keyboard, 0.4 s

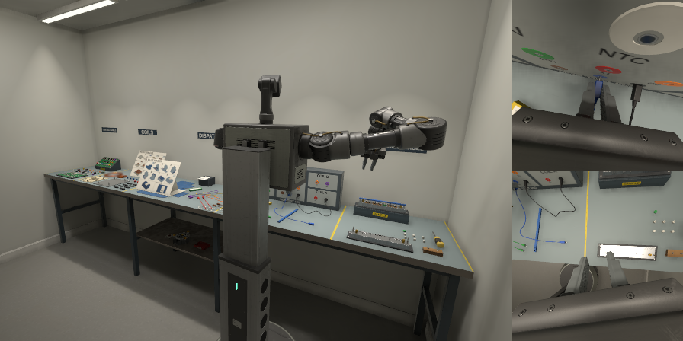R 586 249 1255, 3 91 42, 98 6 -21, 30. L 263 577 1815, 21 88 42, 89 1 -46, 11. Base. Camera 659, 0 21 98, 100 -1 0

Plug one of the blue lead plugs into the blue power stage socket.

L> d7 w14 i1 l1 x11
